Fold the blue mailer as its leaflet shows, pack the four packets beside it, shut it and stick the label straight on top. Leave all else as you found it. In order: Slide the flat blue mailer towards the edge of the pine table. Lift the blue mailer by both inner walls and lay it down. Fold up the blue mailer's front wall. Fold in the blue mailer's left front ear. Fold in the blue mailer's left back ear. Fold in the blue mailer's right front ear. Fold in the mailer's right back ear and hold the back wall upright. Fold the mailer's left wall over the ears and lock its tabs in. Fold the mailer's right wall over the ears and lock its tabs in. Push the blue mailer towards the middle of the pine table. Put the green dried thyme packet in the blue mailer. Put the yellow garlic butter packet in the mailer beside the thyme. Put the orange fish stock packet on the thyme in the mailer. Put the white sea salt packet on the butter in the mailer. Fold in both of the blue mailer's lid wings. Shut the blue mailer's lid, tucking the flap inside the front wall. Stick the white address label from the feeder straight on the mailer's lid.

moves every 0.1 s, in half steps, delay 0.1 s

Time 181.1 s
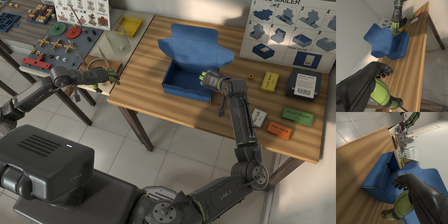C560 R522718401525582552412497547075t515502624i522592625m503592626r488593622l474590609e536695294 L403709405510597522408517465076t515499624i522408625m504407625r488407622l474409609e312680349

R527480403488536524500
R526482401488536524500
R525482403488534524500
R527482403489534526500
R527482407488532524500
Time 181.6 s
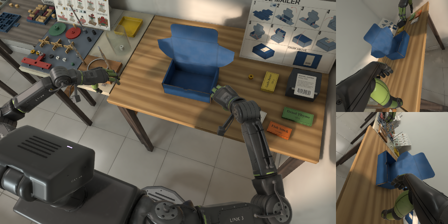C560 R529713372519592535437485576075t515502624i522592625m504592626r488593622l474590609e546692269 L403709405509597523408517465076t515499624i522408625m504407625r488407622l474409609e312680349

R524484415489530520500
R519486430490524517500
R514490445491520515500
R510492461496514510500
hold
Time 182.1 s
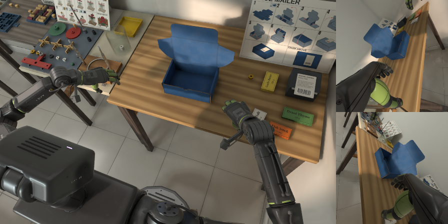C560 R534710353511597524458483589075t515502624i522592625m504592626r488593622l474590609e550681248 L403709405509597523408517465076t515499624i522408625m504407625r488407622l474409609e312680349

R500498496498500501500
hold
hold
B503500500
B510500500
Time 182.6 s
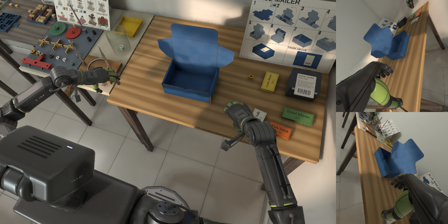C560 R534709351509597522460483590075t515502624i522592625m504592626r488593622l474590609e550679246 L403709405509597523408517465076t515499624i522408625m504407625r488407622l474409609e312680349

B521499500
B532499499
B542498499
B548498499
B552498500
